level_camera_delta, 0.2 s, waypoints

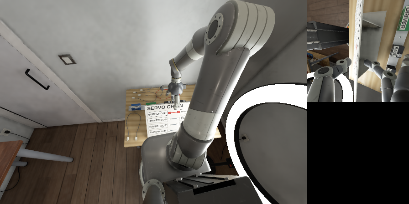R 149 682 407, 4 91 -41, -10 41 91, 35, tips 0 -31 176, 30 125 157, 0 28 178, -30 125 157. Base. Camera 940, 0 85 53, 100 0 0

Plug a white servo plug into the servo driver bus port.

R500506496500500500501t500500500i500500500m500500500r500500500 B500500500
